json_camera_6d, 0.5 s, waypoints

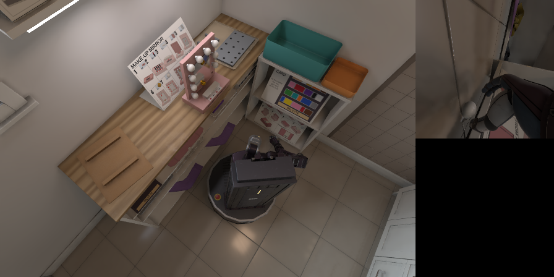R 612 8 1933, 51 -36 78, -81 -52 28, 55, tips 13 5 104, 20 73 105, 5 73 105, -8 34 56, -18 32 51. Base. Camera 1817, -4 -43 -90
{"arm": {"position": [0.612, 0.008, 1.933], "rotation": [-0.300, 0.776, 0.556, -0.809, -0.515, 0.283], "gripper": 0.055, "thumb": [0.013, 0.005, 0.104], "index": [0.020, 0.073, 0.105], "middle": [0.005, 0.073, 0.105], "ring": [-0.008, 0.034, 0.056], "little": [-0.018, 0.032, 0.051]}, "base": [0.000, 0.000, 0.000]}

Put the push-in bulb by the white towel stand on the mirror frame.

{"arm": {"position": [0.637, -0.005, 1.971], "rotation": [-0.300, 0.776, 0.556, -0.809, -0.515, 0.283], "gripper": 0.054, "thumb": [0.012, 0.005, 0.105], "index": [0.020, 0.073, 0.105], "middle": [0.005, 0.072, 0.105], "ring": [-0.008, 0.034, 0.055], "little": [-0.017, 0.032, 0.050]}, "base": [0.000, 0.000, 0.000]}
